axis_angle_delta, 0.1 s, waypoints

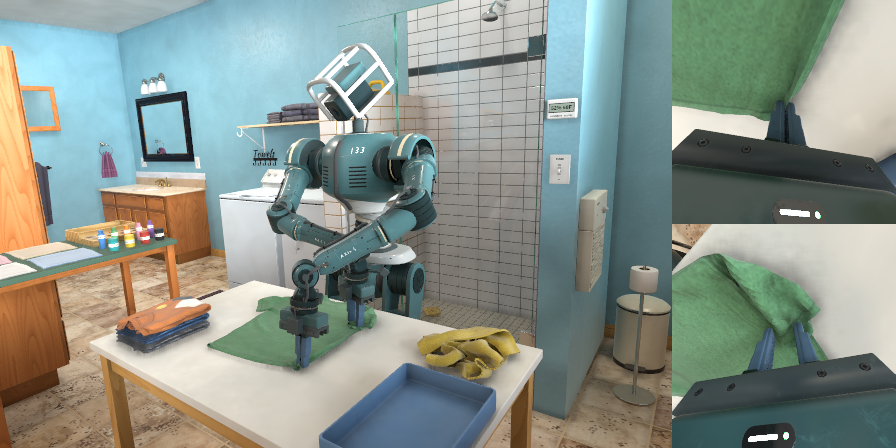R 308 166 860, -4 -10 -99, 29 95 -11, 27. L 559 197 856, 14 0 -99, -10 100 -1, 2. Base. Camera 1258 898 1382, -76 -62 -20, -63 78 -5

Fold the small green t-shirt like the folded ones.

right position: 0.0 0.1 -0.1; rotation: 0.80 -0.56 0.21 0.1; gripper: 2.7
left position: 0.0 0.1 0.0; rotation: -0.04 0.17 -0.98 0.1; gripper: 0.0
base: 0.0 0.0 0.0
